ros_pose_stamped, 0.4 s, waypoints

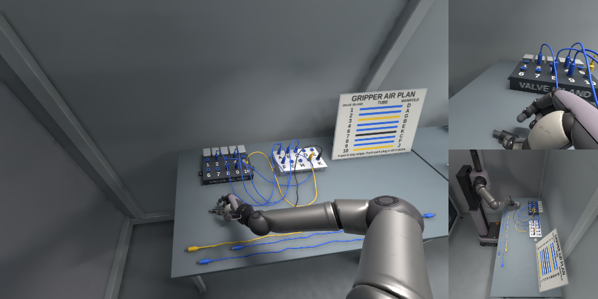R 452 -22 34, 12 70 -71, 99 -17 0, 14, tips 13 21 104, 13 58 105, 5 36 62, -8 34 55. Base. Camera 131 -10 679, 69 -7 -72, -11 -99 0
pose: {position: {x: 0.4521, y: -0.0225, z: 0.0341}, orientation: {x: -0.706, y: -0.595, z: -0.292, w: 0.248}}
gripper: {position: 0.0140}
thumb: {thumb_x: 0.0129, thumb_y: 0.0208, thumb_z: 0.1042}
index: {index_x: 0.0126, index_y: 0.0584, index_z: 0.1053}
middle: {middle_x: 0.0054, middle_y: 0.0364, middle_z: 0.0624}
ring: {ring_x: -0.0081, ring_y: 0.0338, ring_z: 0.0550}
base: {forward: 0.0000, left: 0.0000, turn_left: 0.000}

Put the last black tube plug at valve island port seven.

pose: {position: {x: 0.4530, y: -0.0140, z: 0.0088}, orientation: {x: -0.697, y: -0.606, z: -0.289, w: 0.253}}
gripper: {position: 0.0136}
thumb: {thumb_x: 0.0134, thumb_y: 0.0211, thumb_z: 0.1042}
index: {index_x: 0.0124, index_y: 0.0583, index_z: 0.1052}
middle: {middle_x: 0.0053, middle_y: 0.0365, middle_z: 0.0626}
ring: {ring_x: -0.0082, ring_y: 0.0336, ring_z: 0.0543}
base: {forward: 0.0000, left: -0.0001, turn_left: 0.000}
